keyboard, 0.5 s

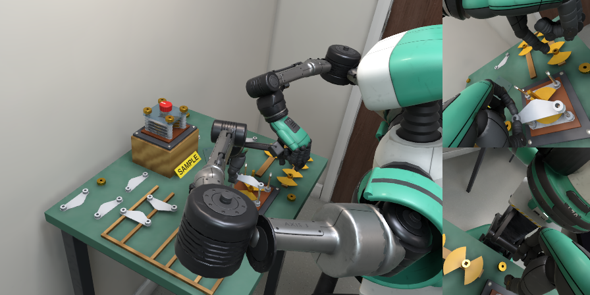R 227 608 821, -1 100 -1, 86 1 -51, 14, tips 15 26 124, 15 67 125, 6 44 75, -10 40 66, -22 39 59. L 84 638 792, -3 100 1, -23 1 -97, 3, tips 17 -33 107, 18 -57 109, 7 -45 62, -10 -43 56, -22 -42 51. Base. Camera 709, 5 57 82, 100 -8 0

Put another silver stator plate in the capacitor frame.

L> f6 x2
